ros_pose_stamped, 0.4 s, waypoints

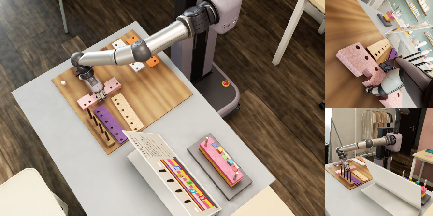R -19 -641 25, 1 0 -100, 100 4 1, 50, tips 13 8 105, 18 70 105, 3 71 105, -11 71 102. Base. Camera 865 -874 1576, -37 24 -90, 58 81 -2
pose: {position: {x: -0.0190, y: -0.6410, z: 0.0249}, orientation: {x: 0.692, y: 0.722, z: 0.002, w: 0.002}}
gripper: {position: 0.0497}
thumb: {thumb_x: 0.0126, thumb_y: 0.0083, thumb_z: 0.1046}
index: {index_x: 0.0178, index_y: 0.0704, index_z: 0.1053}
middle: {middle_x: 0.0034, middle_y: 0.0707, middle_z: 0.1053}
ring: {ring_x: -0.0107, ring_y: 0.0711, ring_z: 0.1023}
base: {forward: 0.0000, left: 0.0000, turn_left: 0.000}

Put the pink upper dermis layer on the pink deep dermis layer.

pose: {position: {x: -0.0060, y: -0.6333, z: 0.0846}, orientation: {x: 0.694, y: 0.720, z: 0.001, w: 0.002}}
gripper: {position: 0.0350}
thumb: {thumb_x: 0.0135, thumb_y: 0.0318, thumb_z: 0.1011}
index: {index_x: 0.0173, index_y: 0.0573, index_z: 0.1042}
middle: {middle_x: 0.0034, middle_y: 0.0631, middle_z: 0.1042}
ring: {ring_x: -0.0107, ring_y: 0.0680, ring_z: 0.1022}
base: {forward: -0.0001, left: 0.0003, turn_left: 0.000}
